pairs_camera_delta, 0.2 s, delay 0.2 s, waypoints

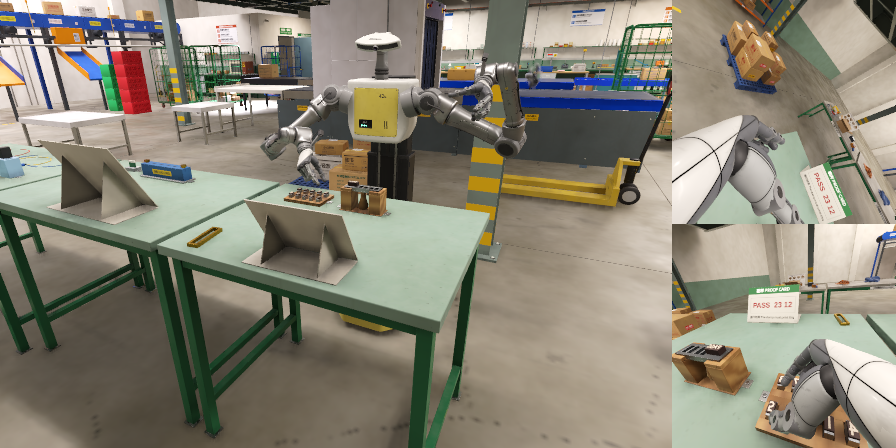R -63 -176 1614, 58 82 3, -46 35 -82, 23, tips 14 23 134, 16 78 135, 7 47 81, -11 44 72. L 430 -411 1347, -88 38 -30, -48 -68 55, 104, tips 9 10 133, 25 -112 135, 6 -113 135, -11 -113 131. Base. Camera 540, -2 -92 -39

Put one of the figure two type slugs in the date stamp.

R: position x=+0 y=+6 z=+3 rotation rx=+0.0 ry=+0.1 rz=+0.1 grip=-1 thumb thumb_x=-1 thumb_y=+0 thumb_z=+0 index index_x=+0 index_y=+0 index_z=+0 middle middle_x=+0 middle_y=+0 middle_z=+0 ring ring_x=+1 ring_y=+0 ring_z=+0 | L: position x=+0 y=+0 z=+0 rotation rx=-0.1 ry=+0.0 rz=+0.0 | base forward=+0 left=+0 turn_left=+0.0
